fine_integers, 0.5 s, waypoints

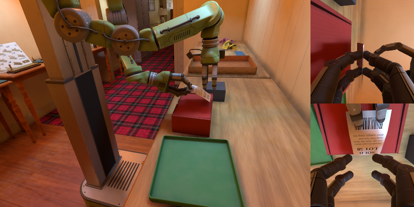R 571 -4 188, 7 0 -100, 3 100 0, 36, tips 19 -26 147, 18 27 147, -18 26 147, -18 -26 147. L 481 12 159, 94 18 -28, 28 2 96, 0, tips 18 7 147, 18 -5 147, -18 -5 147, -18 7 146. Base. Camera 570 -697 466, -30 83 -47, 95 30 -8
57054,-434,18766,447,30749,-24,3630,1882,-2574,14668,1842,2656,14659,-1842,2619,14664,-1842,-2627,14683,48087,1157,15855,13326,15512,11965,0,1839,708,14671,1842,-538,14716,-1842,-546,14661,-1843,730,14617,0,0,0

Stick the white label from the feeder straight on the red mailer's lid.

57035,-386,18772,446,30754,-28,3646,1886,-2575,14668,1842,2620,14652,-1842,2628,14658,-1842,-2659,14677,48144,-173,15982,13449,15557,11861,1,1839,186,14457,1842,235,14385,-1842,7,14374,-1842,246,14439,2,-19,-1
